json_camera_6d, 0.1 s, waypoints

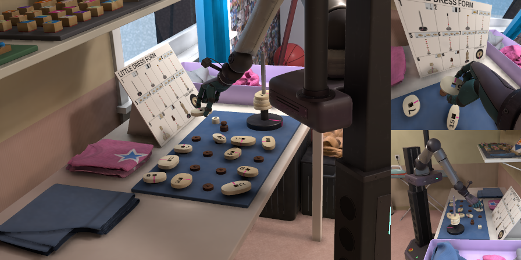R 23 -69 1950, -31 93 21, -38 -32 87, 32, tips 15 14 124, 15 77 126, 6 45 65, -10 41 59, -22 40 53. Base. Camera 783, -7 -93 -37
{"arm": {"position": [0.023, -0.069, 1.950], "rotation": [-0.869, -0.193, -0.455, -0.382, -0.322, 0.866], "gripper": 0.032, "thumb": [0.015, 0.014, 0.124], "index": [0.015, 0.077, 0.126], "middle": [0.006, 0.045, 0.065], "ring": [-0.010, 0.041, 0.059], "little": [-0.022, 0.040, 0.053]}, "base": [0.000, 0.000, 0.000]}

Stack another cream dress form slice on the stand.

{"arm": {"position": [0.049, -0.113, 1.944], "rotation": [-0.940, -0.309, -0.144, -0.020, -0.371, 0.928], "gripper": 0.017, "thumb": [0.015, 0.020, 0.123], "index": [0.016, 0.070, 0.124], "middle": [0.006, 0.044, 0.066], "ring": [-0.010, 0.040, 0.060], "little": [-0.021, 0.041, 0.053]}, "base": [-0.001, 0.000, 0.000]}
